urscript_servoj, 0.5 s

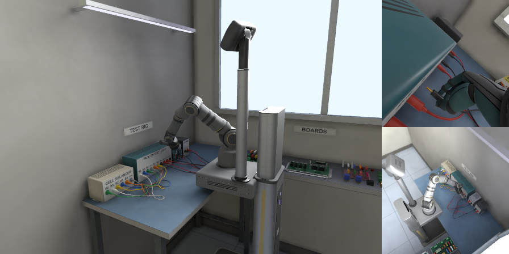R joints -39 43 -42 110 -13 37 112, 469 -73 52, 10 5 -99, -6 -100 -5, 6, tips 12 28 104, 20 47 105, 3 46 105. Torso joints 576. Base. Camera -420 1212 625, 50 -84 -22, -86 -51 -2
servoj([-0.6876, 0.7481, -0.7269, 1.9191, -0.2193, 0.6452, 1.9513])
rq_move(237)
set_thumb([0.012, 0.028, 0.104])
set_index([0.020, 0.047, 0.105])
set_middle([0.003, 0.046, 0.105])
set_torso([0.576])
set_base([0.000, 0.000, 0.0000])

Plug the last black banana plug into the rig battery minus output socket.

servoj([-0.6244, 0.7960, -0.6887, 1.8026, -0.1876, 0.7254, 1.9120])
rq_move(255)
set_thumb([0.015, 0.048, 0.097])
set_index([0.017, 0.034, 0.099])
set_middle([0.004, 0.040, 0.102])
